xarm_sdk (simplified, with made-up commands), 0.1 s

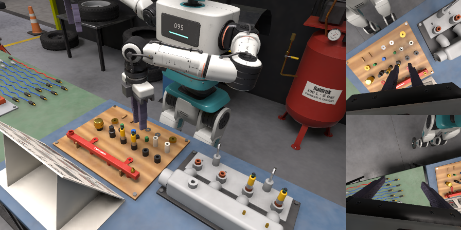R 349 -460 307, 0 0 -100, 26 97 0, 128. L 485 134 139, -1 0 -100, 25 97 0, 34. Base. Camera 897 636 651, -61 -53 -60, -67 74 4
right.set_servo_cartesian([349.4, -460.0, 307.3, 179.9, 0.1, 164.9])
right.set_gripper_position(850)
left.set_servo_cartesian([485.0, 133.8, 138.9, -179.9, -0.6, 165.4])
left.set_gripper_position(223)
base.move(0.0, 0.0, 0.0)

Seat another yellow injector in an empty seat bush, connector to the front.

right.set_servo_cartesian([349.5, -459.9, 307.6, 179.8, 0.0, 164.9])
left.set_servo_cartesian([492.6, 104.7, 127.9, -179.7, -0.3, 164.3])
base.move(-0.1, 0.0, 0.0)
